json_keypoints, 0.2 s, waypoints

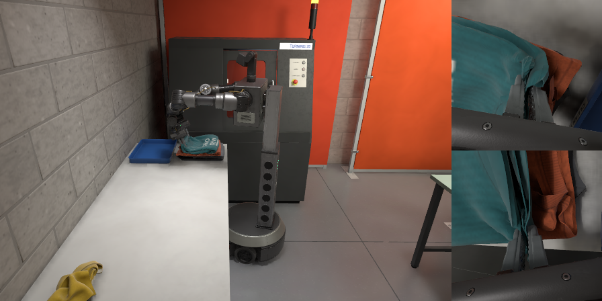R 553 -39 104, -35 -9 -93, 90 25 -36, 7. L 501 162 103, -34 -9 -93, 90 25 -36, 8. Base. Camera -300 2080 934, 23 -89 -39, -97 -25 1
{"right": {"points": [594.7, -27.6, 215.8, 541.2, -41.9, 108.5, 565.3, -35.3, 98.9]}, "left": {"points": [542.0, 173.3, 215.5, 513.5, 165.5, 98.3, 488.2, 158.6, 108.3]}, "base": [0.0, 0.0, 0.000]}

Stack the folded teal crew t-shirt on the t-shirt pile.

{"right": {"points": [594.7, -27.5, 215.8, 527.0, -45.7, 114.1, 579.0, -31.5, 93.4]}, "left": {"points": [541.9, 173.7, 215.8, 526.9, 169.5, 93.3, 474.6, 154.9, 114.0]}, "base": [-0.1, 0.0, 0.000]}
